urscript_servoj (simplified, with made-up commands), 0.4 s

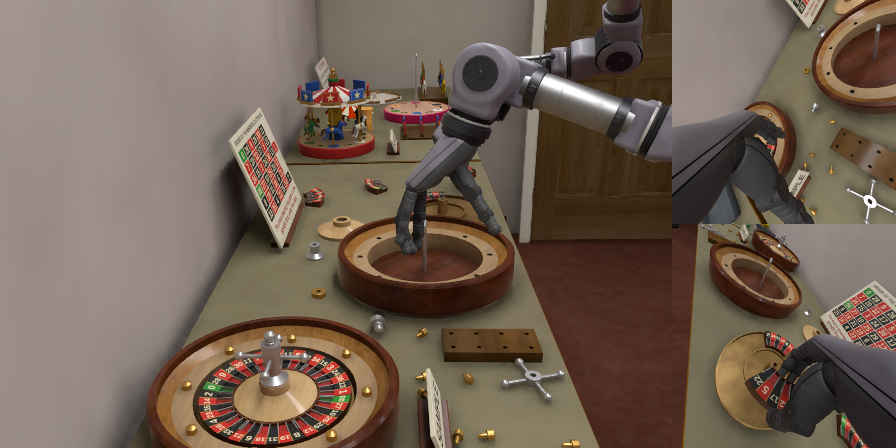R joints -10 31 96 59 -70 -63, 355 -374 101, -5 -8 -100, 50 86 -10, 41, tips 15 17 124, 23 73 125, 5 74 125, -12 42 56, -28 40 51. L joints -30 12 138 0 -90 0, 240 333 230, -32 21 -93, -94 4 33, 96, tips 15 12 123, 26 -105 124, 5 -106 125, -16 -106 122, -40 -102 103. Torso joints 658. Base. Camera 95 1158 592, 33 -86 -38, -94 -34 -5
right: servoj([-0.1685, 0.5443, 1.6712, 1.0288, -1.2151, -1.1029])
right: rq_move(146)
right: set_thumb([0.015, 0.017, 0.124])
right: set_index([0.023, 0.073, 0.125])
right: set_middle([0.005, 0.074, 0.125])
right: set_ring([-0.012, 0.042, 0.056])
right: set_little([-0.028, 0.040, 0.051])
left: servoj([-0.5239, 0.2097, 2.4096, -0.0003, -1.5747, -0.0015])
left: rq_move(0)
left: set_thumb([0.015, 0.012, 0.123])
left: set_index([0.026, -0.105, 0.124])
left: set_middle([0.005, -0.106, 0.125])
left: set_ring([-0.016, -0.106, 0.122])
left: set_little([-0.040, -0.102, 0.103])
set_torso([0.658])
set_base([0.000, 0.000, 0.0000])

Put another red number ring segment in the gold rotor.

right: servoj([-0.0843, 0.5008, 1.4498, 1.0893, -1.2501, -1.4194])
right: rq_move(185)
right: set_thumb([0.016, 0.033, 0.122])
right: set_index([0.022, 0.066, 0.123])
right: set_middle([0.005, 0.065, 0.123])
right: set_little([-0.027, 0.039, 0.051])
set_base([0.000, 0.000, 0.0001])
